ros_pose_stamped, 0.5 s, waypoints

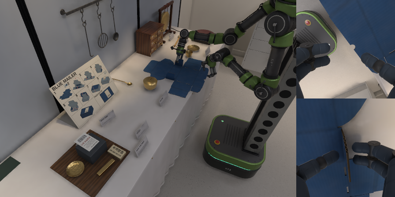R 651 -143 40, 5 -10 -99, 0 -99 10, 20, tips 0 -19 130, 12 18 131, -12 18 131. L 385 24 102, 9 -8 -99, 76 -64 12, 47, tips 0 33 129, 12 -31 131, -12 -32 131. Base. Camera 263 1371 1006, 30 -68 -67, -91 -41 1
right_pose: {position: {x: 0.6513, y: -0.1427, z: 0.0402}, orientation: {x: 0.998, y: 0.000, z: 0.025, w: 0.052}}
right_gripper: {position: 0.0197}
right_thumb: {thumb_x: 0.0000, thumb_y: -0.0187, thumb_z: 0.1298}
right_index: {index_x: 0.0115, index_y: 0.0181, index_z: 0.1306}
right_middle: {middle_x: -0.0115, middle_y: 0.0183, middle_z: 0.1307}
left_pose: {position: {x: 0.3847, y: 0.0243, z: 0.1025}, orientation: {x: 0.904, y: 0.423, z: 0.025, w: 0.056}}
left_gripper: {position: 0.0473}
left_thumb: {thumb_x: 0.0000, thumb_y: 0.0328, thumb_z: 0.1293}
left_index: {index_x: 0.0115, index_y: -0.0314, index_z: 0.1307}
left_middle: {middle_x: -0.0115, middle_y: -0.0318, middle_z: 0.1305}
base: {forward: 0.0000, left: 0.0000, turn_left: 0.000}

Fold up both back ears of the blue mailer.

right_pose: {position: {x: 0.6514, y: -0.1427, z: 0.0402}, orientation: {x: 0.998, y: 0.000, z: 0.025, w: 0.052}}
right_gripper: {position: 0.0019}
right_thumb: {thumb_x: 0.0000, thumb_y: -0.0091, thumb_z: 0.1298}
right_index: {index_x: 0.0115, index_y: 0.0088, index_z: 0.1307}
right_middle: {middle_x: -0.0115, middle_y: 0.0090, middle_z: 0.1307}
left_gripper: {position: 0.0477}
left_thumb: {thumb_x: 0.0000, thumb_y: 0.0330, thumb_z: 0.1293}
left_index: {index_x: 0.0115, index_y: -0.0312, index_z: 0.1308}
left_middle: {middle_x: -0.0115, middle_y: -0.0319, middle_z: 0.1304}
base: {forward: 0.0000, left: 0.0001, turn_left: 0.000}
